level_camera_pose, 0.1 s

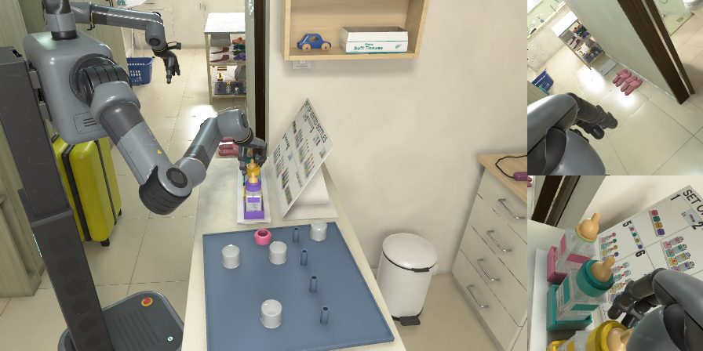R -40 649 1163, 0 100 -1, 57 1 82, 56, tips 17 10 124, 27 83 124, 6 83 124, -13 40 66. L -393 509 1705, 0 100 0, -6 0 -100, 96, tips 17 13 122, 29 -106 123, 6 -107 125, -18 -107 121. Camera 1627, 0 51 86, 100 0 0
R490662541500600499557501582056t500500500i500500500m500500500r500500500 L402627676500600500494500400096t500500500i500500500m500500500r500500500

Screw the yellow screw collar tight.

R490662541500600500520500598056 L402627677
